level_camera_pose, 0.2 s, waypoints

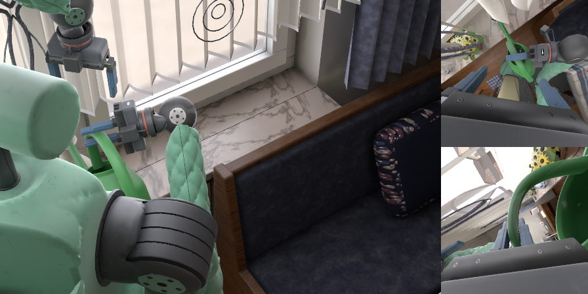R -315 1075 1111, -97 13 -19, 18 95 -25, 19. L -297 921 1104, -2 100 5, 98 3 -20, 110. Camera 1851, -1 71 71, 100 2 0
R421769528403513481518595475019 L426730526498600505598503480110

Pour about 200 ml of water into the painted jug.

R421768528403514481518595474000
